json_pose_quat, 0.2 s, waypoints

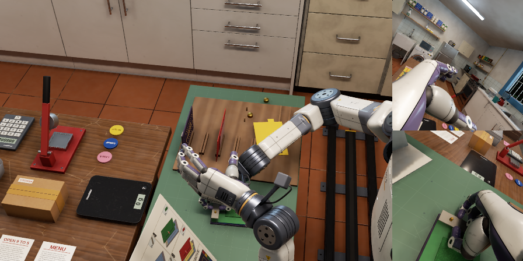R 554 -155 21, 0 21 -98, 100 5 1, 8, tips 18 32 105, 18 64 108, 6 45 63, -10 43 56, -22 42 51. L 532 29 487, 38 -92 -11, -88 -33 -34, 96, tips 15 12 123, 21 -106 124, 4 -106 125, -13 -107 122, -28 -104 102. Base. Camera 378 761 1304, 17 -69 -71, -98 -20 -4
{"right": {"position": [0.554, -0.155, 0.021], "rotation": [0.073, -0.685, -0.721, -0.076], "gripper": 0.008, "thumb": [0.018, 0.032, 0.105], "index": [0.018, 0.064, 0.108], "middle": [0.006, 0.045, 0.063], "ring": [-0.010, 0.043, 0.056], "little": [-0.022, 0.042, 0.051]}, "left": {"position": [0.532, 0.029, 0.487], "rotation": [0.267, 0.537, -0.514, 0.613], "gripper": 0.096, "thumb": [0.015, 0.012, 0.123], "index": [0.021, -0.106, 0.124], "middle": [0.004, -0.106, 0.125], "ring": [-0.013, -0.107, 0.122], "little": [-0.028, -0.104, 0.102]}, "base": [0.000, 0.000, 0.000]}

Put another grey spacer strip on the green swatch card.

{"right": {"position": [0.554, -0.155, 0.015], "gripper": 0.000, "thumb": [0.018, 0.037, 0.102], "index": [0.019, 0.057, 0.105], "middle": [0.006, 0.044, 0.063]}}
